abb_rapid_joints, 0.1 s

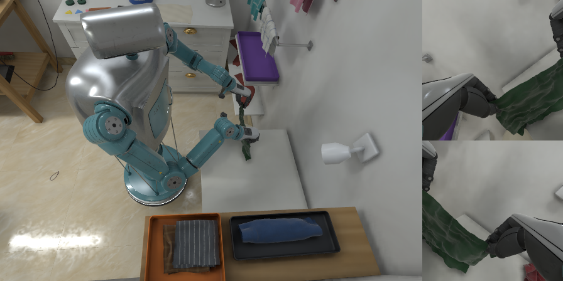R joints 45 7 -48 99 11 -73 39, 546 29 208, 15 19 -97, 94 28 20, 0, tips 15 41 125, 22 50 126, 4 48 125. L joints 25 37 -31 129 6 -87 61, 490 223 210, 24 -8 -97, -94 -28 -21, 0, tips 14 -40 125, 20 -50 126, 4 -47 125. Torso joints 299. Base. Camera 427 -540 1079, -5 51 -86, 97 23 8
T_ROB_R: MoveAbsJ [45.1,7.5,-47.8,98.7,11.4,-73.5,39.4], vmax, fine, tool0;
T_ROB_R: g_MoveTo 0.0;
T_ROB_R: Set_thumb [15.2,41.1,124.7];
T_ROB_R: Set_index [22.2,49.9,125.6];
T_ROB_R: Set_middle [4.3,47.9,124.6];
T_ROB_L: MoveAbsJ [24.8,37.1,-30.6,129.2,5.5,-87.1,60.7], vmax, fine, tool0;
T_ROB_L: g_MoveTo 0.0;
T_ROB_L: Set_thumb [14.3,-40.0,125.1];
T_ROB_L: Set_index [20.3,-50.4,125.6];
T_ROB_L: Set_middle [4.1,-46.8,125.0];
Set_torso [298.9];
Set_base [0.0,0.0,0.0];

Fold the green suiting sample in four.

T_ROB_R: MoveAbsJ [40.6,10.0,-48.6,104.1,8.1,-72.3,41.0], vmax, fine, tool0;
T_ROB_R: Set_thumb [16.7,59.5,117.4];
T_ROB_R: Set_index [19.7,37.1,120.7];
T_ROB_R: Set_middle [4.7,43.2,122.0];
T_ROB_L: MoveAbsJ [19.9,37.6,-32.4,132.7,-0.5,-86.1,63.0], vmax, fine, tool0;
T_ROB_L: g_MoveTo 0.4;
T_ROB_L: Set_thumb [17.0,-60.5,117.0];
T_ROB_L: Set_index [19.4,-36.5,119.7];
T_ROB_L: Set_middle [4.7,-41.7,122.5];
Set_base [0.0,0.1,0.0];
